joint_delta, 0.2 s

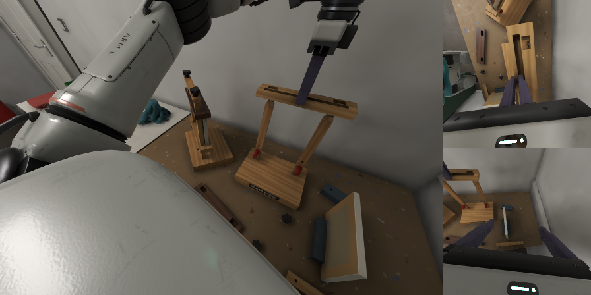R joints 15 137 49 136 -50 70 -111, 315 -179 1242, 64 0 -77, 0 -100 0, 128. L joints 119 20 -104 58 -65 102 -39, 555 172 1156, -1 0 -100, 97 24 -1, 10. Torso joints 377. Base. Head 45 45. Camera 128 57 1348, 50 50 -71, 71 -71 0

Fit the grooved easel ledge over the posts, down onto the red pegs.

L486491495478486489482490 B500500500
